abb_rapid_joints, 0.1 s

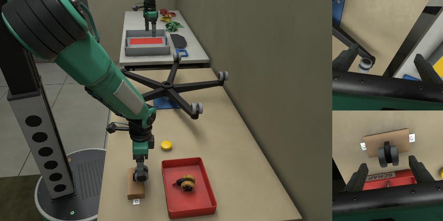R joints 37 91 -97 112 -117 38 -131, 237 -536 124, -6 2 -100, 27 96 0, 80. L joints 68 50 -81 105 -106 85 -126, 558 258 308, 0 0 -100, 0 100 0, 110. Torso joints 851. Base. Camera 103 -1089 748, 31 75 -58, 93 -38 1
T_ROB_R: MoveAbsJ [36.8,91.4,-97.4,111.9,-117.1,37.6,-131.1], vmax, fine, tool0;
T_ROB_R: g_MoveTo 80.0;
T_ROB_L: MoveAbsJ [68.1,50.3,-81.4,104.5,-105.6,85.3,-126.1], vmax, fine, tool0;
T_ROB_L: g_MoveTo 110.0;
Set_torso [850.9];
Set_base [0.0,0.0,0.0];

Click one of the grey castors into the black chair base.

T_ROB_R: MoveAbsJ [36.3,90.4,-97.7,110.9,-117.6,36.9,-130.7], vmax, fine, tool0;
T_ROB_R: g_MoveTo 68.0;
T_ROB_L: MoveAbsJ [68.1,50.2,-81.4,104.5,-105.5,85.3,-126.1], vmax, fine, tool0;
Set_base [-0.1,0.2,0.0];
